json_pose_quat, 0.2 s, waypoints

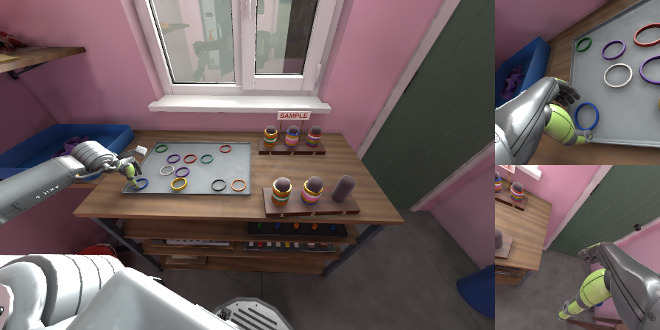R 449 -384 355, 0 0 -100, 100 0 0, 96, tips 15 -12 123, 21 106 124, 4 106 125, -13 107 122, -28 104 102. L 325 588 40, 0 -1 -100, -70 -72 1, 62, tips 15 -8 125, 21 -86 125, 4 -85 125, -12 -86 122, -27 -84 111. Base. Head 23 43. Camera 96 33 511, 67 28 -68, 39 -92 0
{"right": {"position": [0.449, -0.384, 0.355], "rotation": [0.001, -0.707, -0.708, 0.000], "gripper": 0.096, "thumb": [0.015, -0.012, 0.123], "index": [0.021, 0.106, 0.124], "middle": [0.004, 0.106, 0.125], "ring": [-0.013, 0.107, 0.122], "little": [-0.028, 0.104, 0.102]}, "left": {"position": [0.325, 0.588, 0.040], "rotation": [0.006, 0.926, -0.377, 0.000], "gripper": 0.062, "thumb": [0.015, -0.008, 0.125], "index": [0.021, -0.086, 0.125], "middle": [0.004, -0.085, 0.125], "ring": [-0.012, -0.086, 0.122], "little": [-0.027, -0.084, 0.111]}, "base": [0.000, 0.000, 0.000], "head": [0.399, 0.751]}

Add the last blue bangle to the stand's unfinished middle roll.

{"right": {"position": [0.450, -0.384, 0.355]}, "left": {"position": [0.324, 0.589, 0.031], "rotation": [0.005, 0.926, -0.378, -0.001], "thumb": [0.014, -0.008, 0.125], "index": [0.021, -0.085, 0.125], "little": [-0.028, -0.087, 0.109]}, "base": [0.000, -0.001, 0.000]}
